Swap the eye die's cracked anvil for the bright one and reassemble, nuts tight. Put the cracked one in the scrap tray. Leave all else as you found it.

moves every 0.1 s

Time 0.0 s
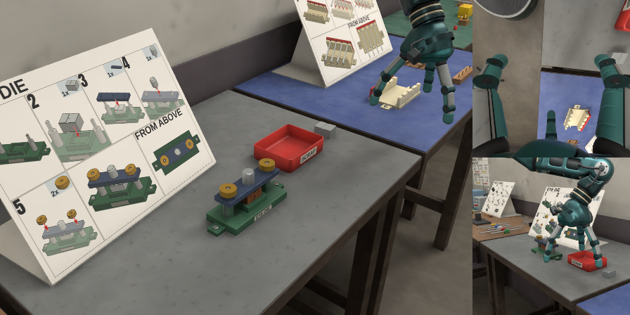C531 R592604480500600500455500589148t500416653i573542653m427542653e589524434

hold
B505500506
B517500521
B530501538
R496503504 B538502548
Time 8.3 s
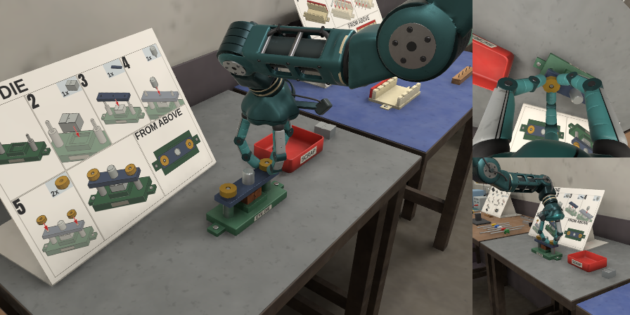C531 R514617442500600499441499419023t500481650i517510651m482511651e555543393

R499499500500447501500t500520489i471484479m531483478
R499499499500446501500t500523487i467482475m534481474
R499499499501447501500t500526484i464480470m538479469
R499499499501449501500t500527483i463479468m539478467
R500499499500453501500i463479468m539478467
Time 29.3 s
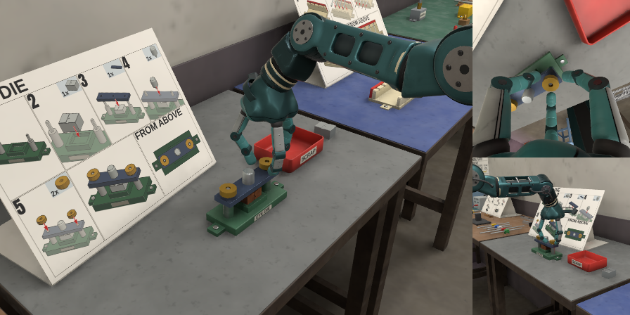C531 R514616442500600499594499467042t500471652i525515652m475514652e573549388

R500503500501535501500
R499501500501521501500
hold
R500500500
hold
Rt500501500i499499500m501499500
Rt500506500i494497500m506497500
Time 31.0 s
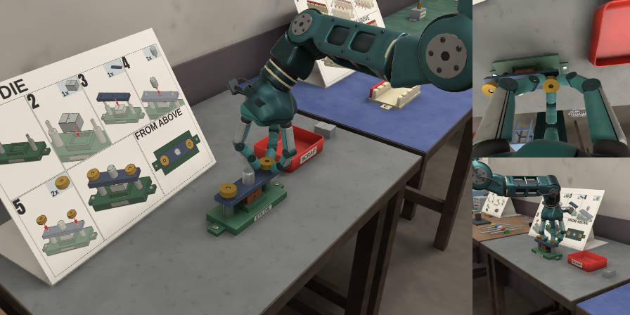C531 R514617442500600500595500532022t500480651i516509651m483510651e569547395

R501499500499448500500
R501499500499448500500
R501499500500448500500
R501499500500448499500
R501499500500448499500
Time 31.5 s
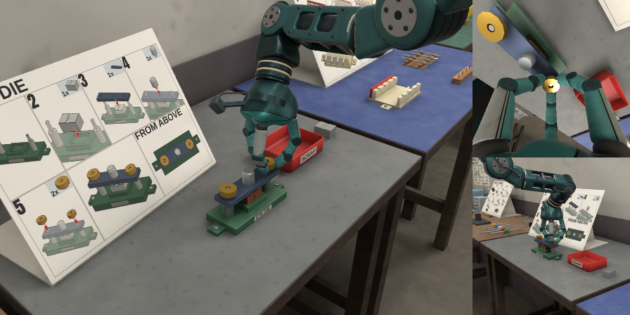C531 R514617442500600501526499597022t500480651i516509651m484509651e557538409

R501499500499448499500
R501499500499448499500
R501499500500448500500
R501499500500448500500
R501499500500448500500
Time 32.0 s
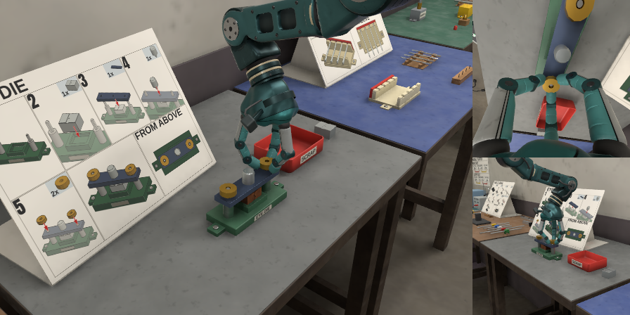C531 R514617442499600500434500575021t500481651i516509651m484509651e545530413

R501499500500448499500
R501499500501448499500
R501499500501448500500
R501499500500448500500
R501499500501448500500
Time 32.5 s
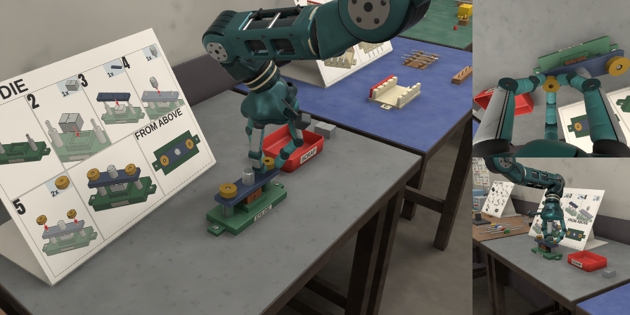C531 R514617442500600499401500486021t500481651i516509651m483510651e546536402

R501499500501448500500
R501499500501448500500
R501499500501448500500
R501499500500448500500
R501499500500448501500
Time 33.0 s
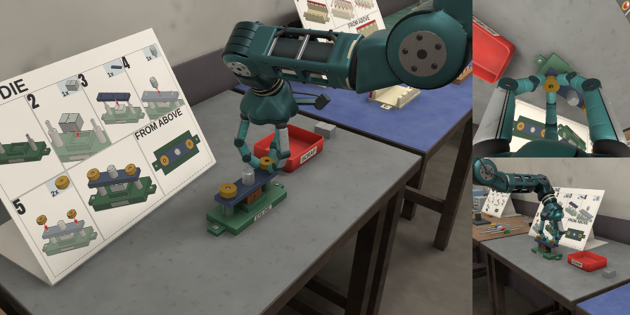C531 R514617442501600499456500410021t500481651i516509651m483510651e560546390

R501498500500448501500
R501498500500449501500
R501497500500450501500
R501496500501456502500t500531480m539478466
R501497500501465502500
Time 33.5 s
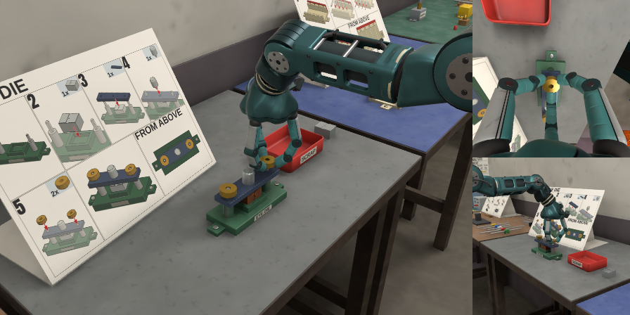C531 R514616442501600500545500411021t500481651i516509651m483510651e572549384

R500498500500478501500
hold
hold
R502490497
R507483493499502501500
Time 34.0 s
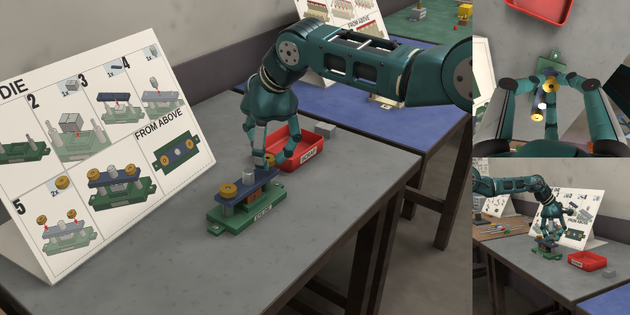C531 R515614442501600501562500421021t500481651i516509651m483510651e574550383

R519491483499507501500
R530504473500512500500
R534516469500514500500
R531523472500515500500
R520527481500513500500
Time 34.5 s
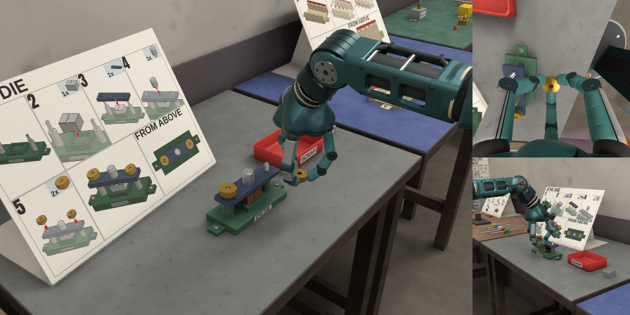C531 R529617429500600500544500410021t500481651i516509651m483510651e587551371

R509527491500509500500
R502517497499505500500
hold
R500500500t500531481i461479466m539478466
hold
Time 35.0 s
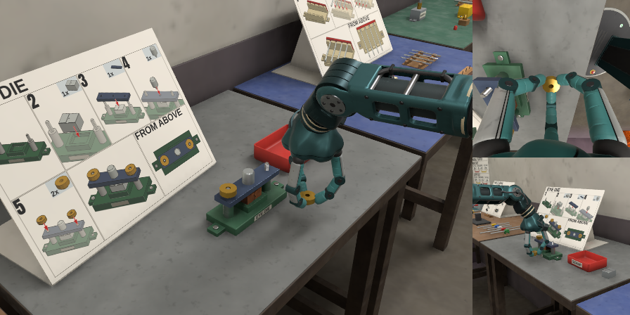C531 R531625426500600499536500407021t500481651i516509651m483510651e588551370

hold
R500510500
R500519500
R500518500
R499512500
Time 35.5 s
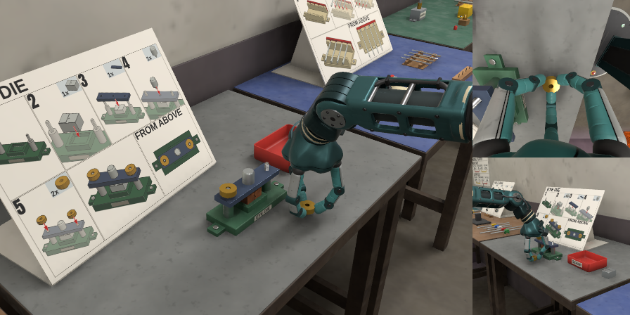C531 R532631426500600499536499407021t500481651i516509651m483510651e587551371

R500506500
hold
hold
hold
R500500500t500524487i468483477m532483477
R500500500500501500500t500509496i488493494m512493494
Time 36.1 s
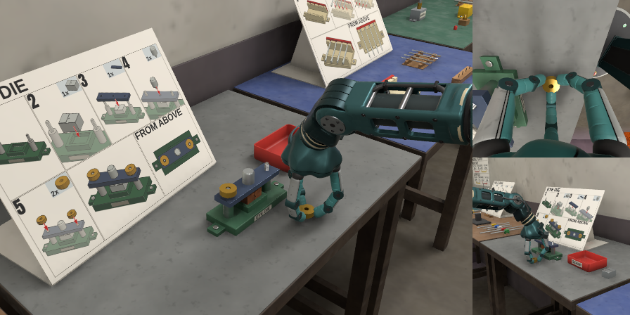C531 R532632426500600500536500407021t500481651i516509651m483510651e586551372

Rt500499500i500500501m500500501
Rt500499500i501500500m499500500
Rt500498500i501501500m499501500
R499500500i501501499m499501499
R499498500t500495500i505503500m495503500
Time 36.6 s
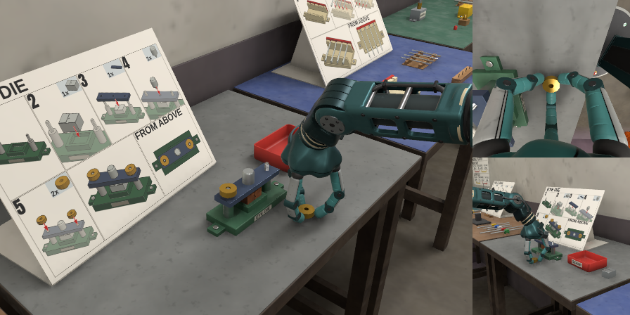C531 R531632426500600499535500406028t500477651i519511652m481511652e586551372

R500494500t500493500i507504500m493504500
R500485500501504500500t500494501
R499476500500509500500t500497501m497502501
R494469499500513500500i501501501
R488466498500515500500
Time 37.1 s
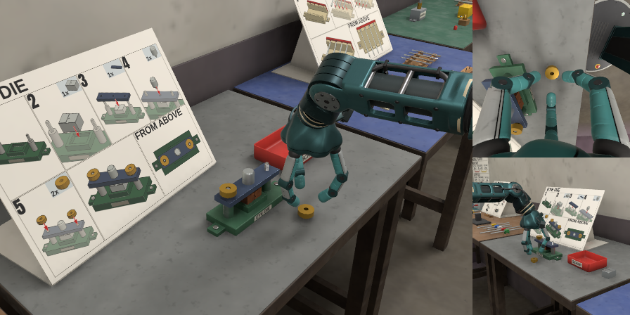C531 R530620426500600500521500402042t500471652i526515652m474515653e587551371

R478470498500516500500
R469478496499517499500
R460486495499517499500
R454492494500517499500
R453494493500517500500
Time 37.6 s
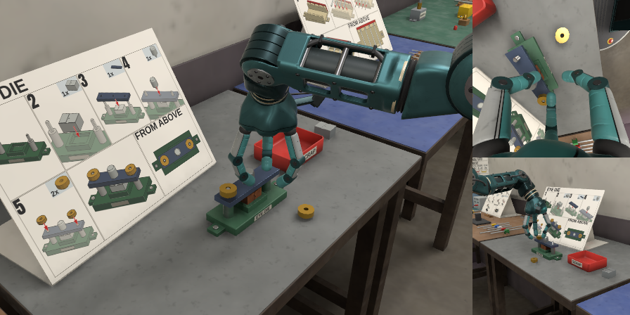C531 R510611423500600500489500401042t500471652i525515653m474515653e571550379

R456496493500516500500
R466502495499512500500
R478508496499507500500
R490511498500503500500
R497510500500502501500
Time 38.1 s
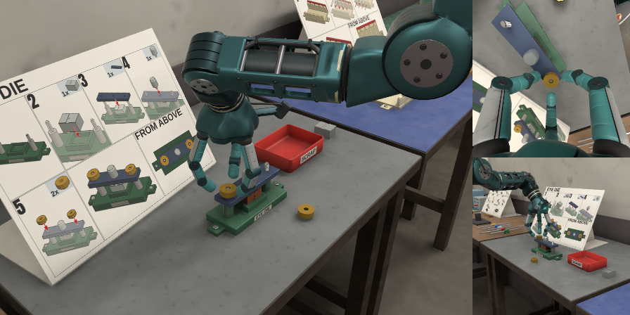C531 R497614421501600500473500404042t500471652i525515653m474515653e554545383

R500506500500508501500
R500502500500518500500
R500500500500530500500
R500500500500540500500
R500500500500544500500
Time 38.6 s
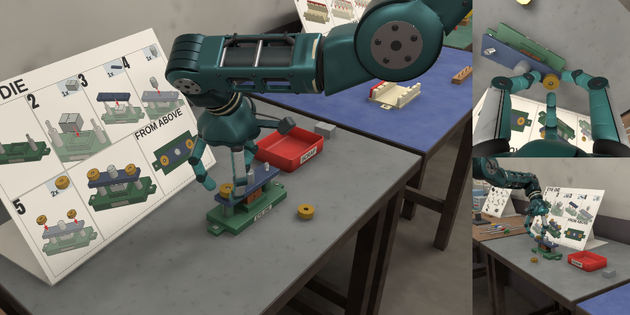C531 R497615421499600500429500430042t500471652i525515653m474515653e546541387

R500501501499545500500
R500501501499545500500
R500501501500545499500
R500501501500545499500
R500501500500546500500
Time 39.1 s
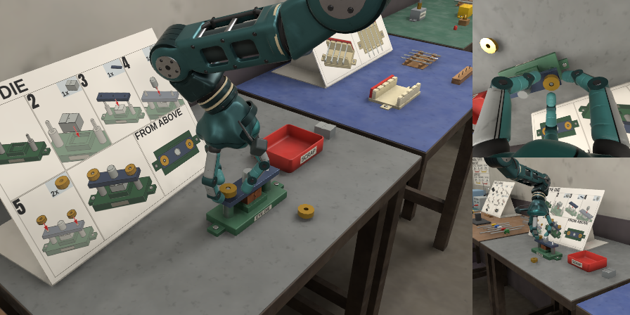C531 R497616421500600500400500508042t500471652i525515653m474515653e533530396

R500501500500546500500
R501501501499544500500
R501501501499538500500
R501501501500530500500
R500501500500517500500
